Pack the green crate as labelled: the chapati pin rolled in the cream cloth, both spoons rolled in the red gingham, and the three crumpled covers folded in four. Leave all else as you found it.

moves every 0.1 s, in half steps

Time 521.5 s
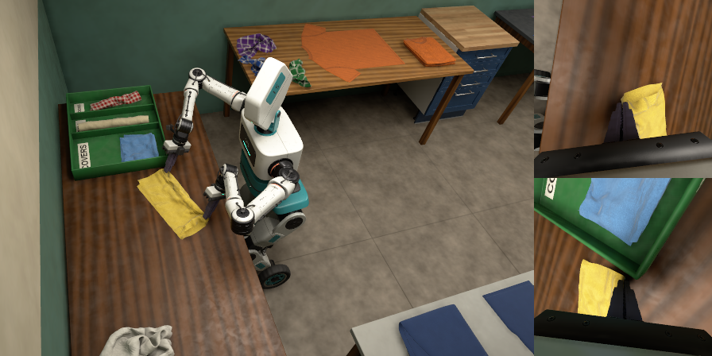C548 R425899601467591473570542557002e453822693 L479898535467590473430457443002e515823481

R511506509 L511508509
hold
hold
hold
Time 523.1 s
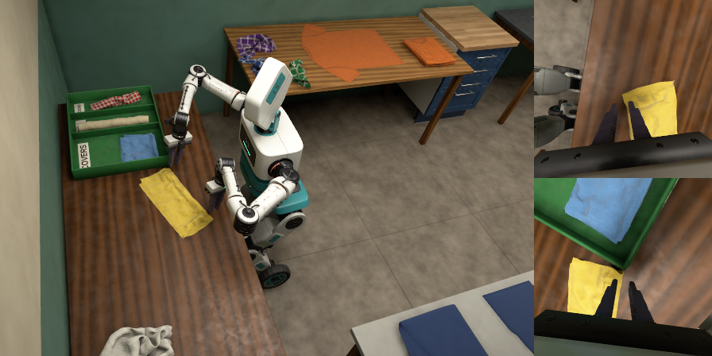C548 R432890607484598487576521562026e452817690 L486890541484598486425479438025e519820479

hold
L500500500500500500500
R500500500500502500503 L496500499500502500504
R506496494501514498500 L480496496501514496500
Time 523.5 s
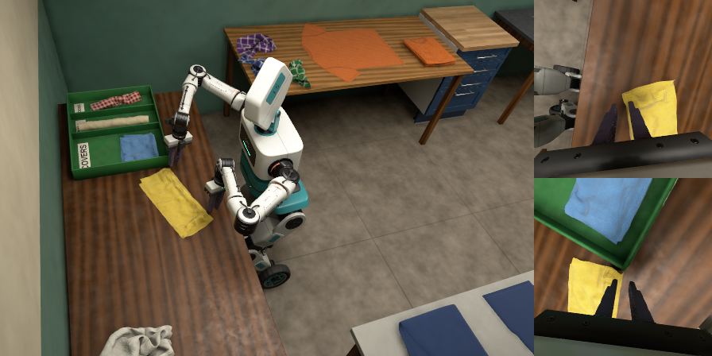C548 R432890607484598487577520560027e452817690 L485890541484598487423480440026e519820479

R512490486503526495506 L464490492502528493507
R516486483503532495500e491482469 L458488492501534491500
R518488482503534495503e492478467 L456486493501534491503
R518488482502534493500 L456486493504534493500
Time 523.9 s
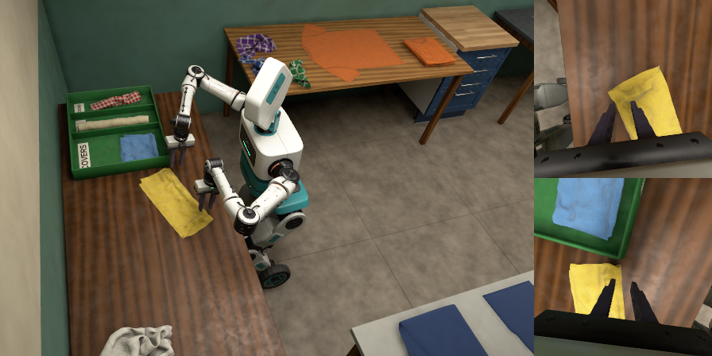C548 R436888603486599493590516540035e450813683 L475887539489599492409486461035e519820479

R518486482502534493504 L457488490504534493503
R518486482501534496500 L457488490502534493500e492492507
R516488483501534496503 L456486493502534493503e486492510
R518488482502534493500 L458486492501532491500
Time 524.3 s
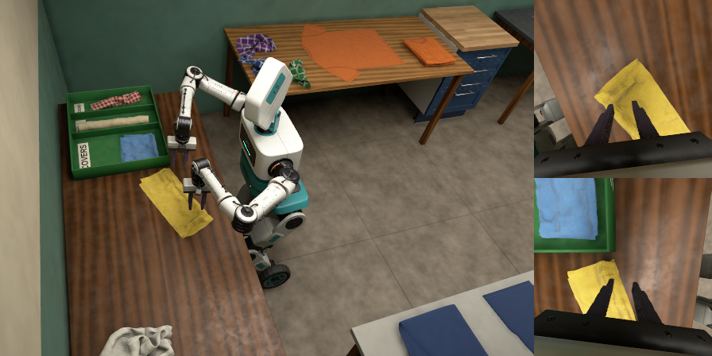C548 R440885599489599497598512514042e449810676 L466884537494600497401494485041e517820480

R518486482502532493503 L458488492501534491504
R518486482502532493500 L457488490502534493500
R517488480500534494500 L458488494502534493500
R517496472499534496500 L456494501501534496500
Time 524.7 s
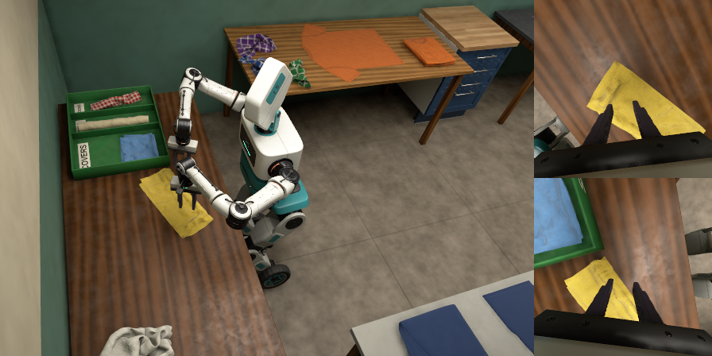C548 R444882594493600500599507488045e448808670 L456882536500600500401500511045e512820484

R515504468496532499503e499490469 L454502512500534500500
R514506464494532500500e499490471 L453506517501532502500
R514506462494534500500 L453506517501532502504
R514506462494534500500 L452506515499534502500
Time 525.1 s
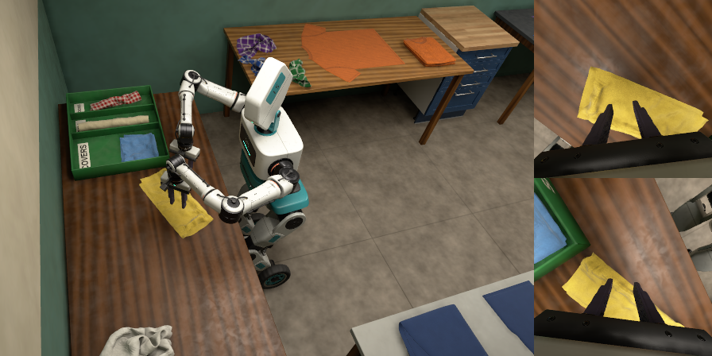C548 R447883586493600498593506463048e447806663 L446883539500600500407500536045e504821491

R514506462494532500503 L453506517499534502505
R514504464494532500500 L453504518500534500500
R514506462494534500500 L453506517500534500500
R514506462496534499500 L452506515501534502500
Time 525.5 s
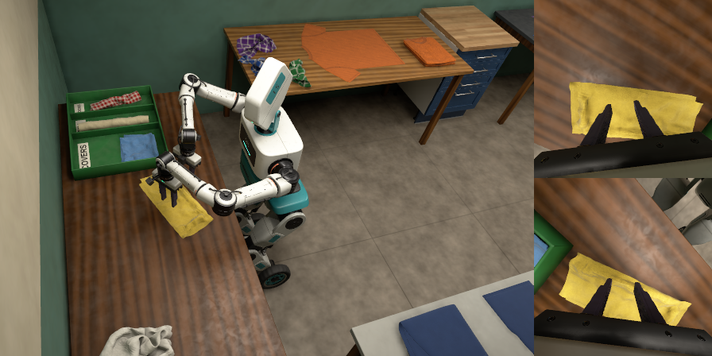C548 R450885578492600496580504440051e447806655 L435884543501600500420501560050e497823500

R514506464495532497503e505492467 L453506517501532502503
R514506462493532498500 L453504517501532502500
R511504467494530500500 L455504516499532502500
R508502479496518501500 L474504510499520502500
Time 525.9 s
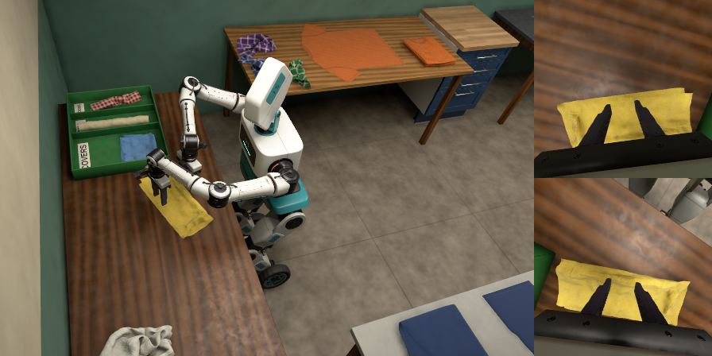C548 R453886570492599494564500423054e448804648 L425885547500600500436500577053e491824510

R502500493498506501500 L492502502
hold
hold
R501520496500500500500 L506520506e501502496
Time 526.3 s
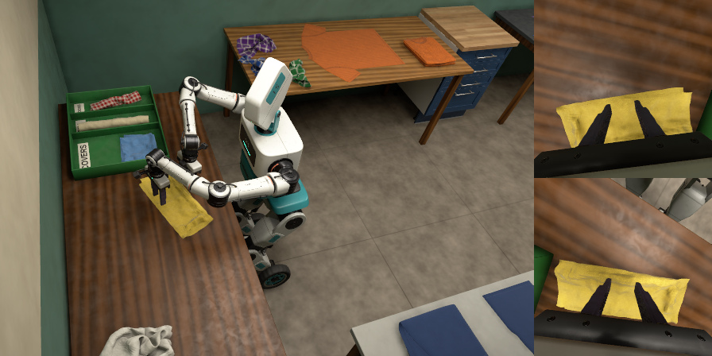C548 R453886570492599493563500423054e448804648 L425886547499600500437500577053e491824511

R501542491500502500500 L514542510500502500500
R499548490 L516552512
R500546492500502500500 L514548510502502499500
R501542496 L509542508
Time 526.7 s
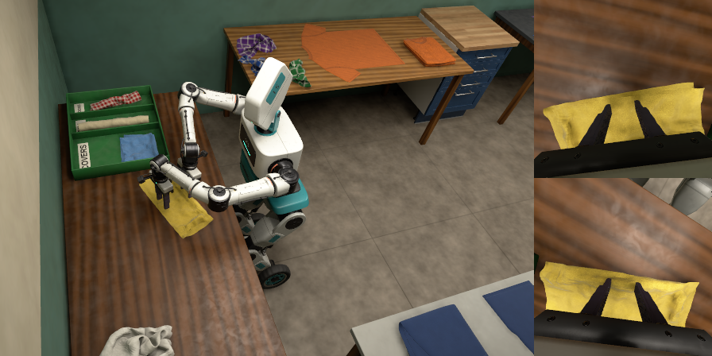C548 R453897568492599494562500422054e447809644 L428896549500600500438500578053e492828509

R499536498 L502536501
R500524500 L500524500
R500512500 L500514500
R500508500 L500510500
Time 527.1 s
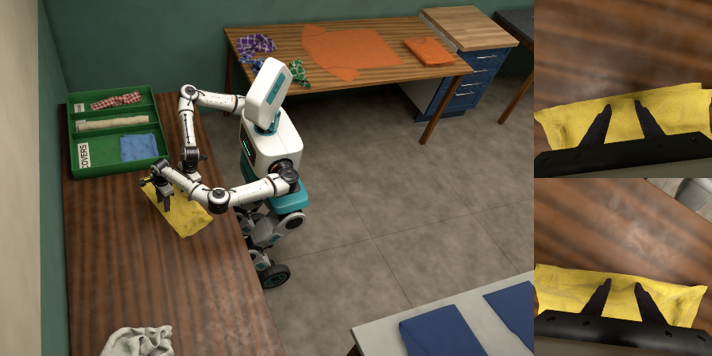C548 R453901568492599494562500422054e446812643 L429901550500600500438500578053e492831509

R500508500 L500508500
R500510500 L500508500
R500508500 L500508500
hold
R500508500
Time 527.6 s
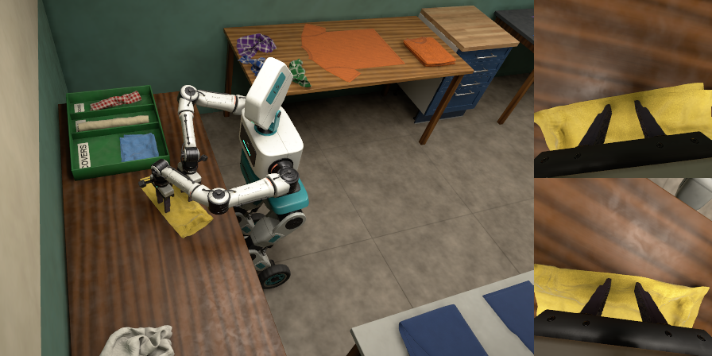C548 R453902568492599493562500422054e446813643 L429903550500600500438500578053e492832509

L500506500500500500500
hold
R500508500500500500494 L500504500500500500495
hold
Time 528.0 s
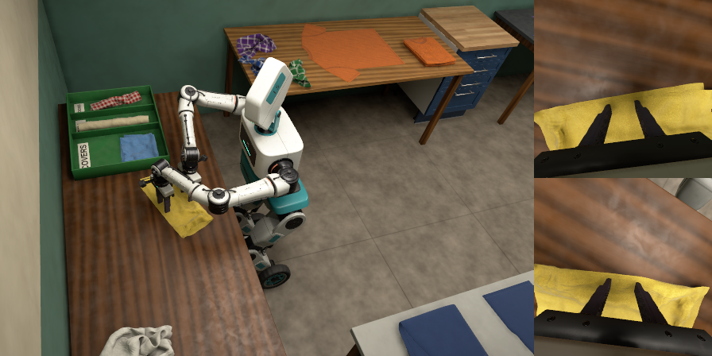C548 R453902568492599493562500422052e446813643 L429903550499600500438500578053e492832509

hold
R501508502
hold
hold
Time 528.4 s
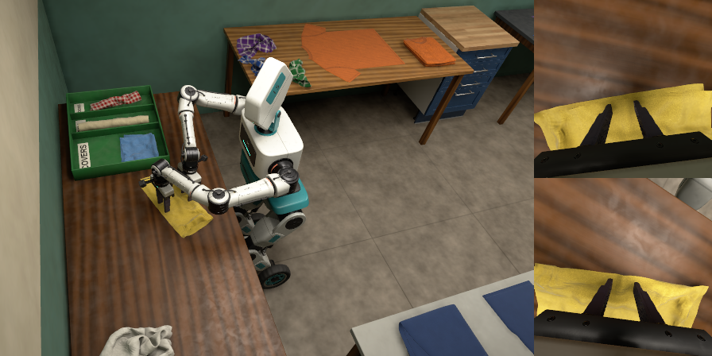C548 R453902568492599493562500422048e446813643 L429903550499600500438500578049e492832509

hold
hold
R501508502500500500496 L500504500500500500495
hold
hold
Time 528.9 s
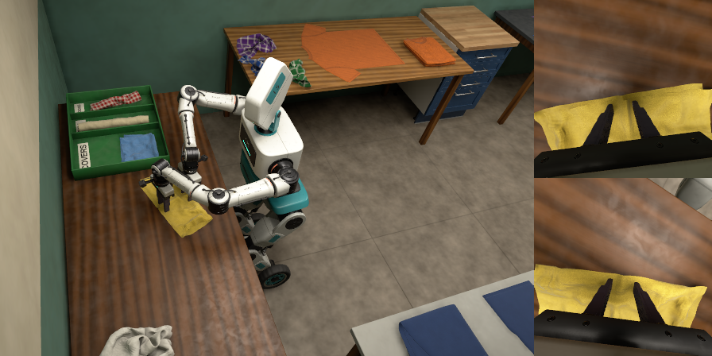C548 R453902568491599493562500422048e446813643 L428903550499600499438500578044e492832509

hold
hold
hold
R501508502502500499495 L500504500502500499496
